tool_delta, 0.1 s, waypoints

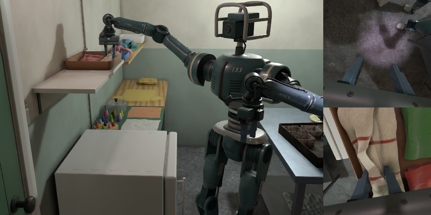R -290 301 1796, 1 100 0, -100 1 5, 29. L 322 478 1082, 0 100 1, 70 0 71, 56. Base. Camera 773, 0 32 95, 100 0 0

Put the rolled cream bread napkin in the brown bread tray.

R500501499498500500503 L500500500 B500500500
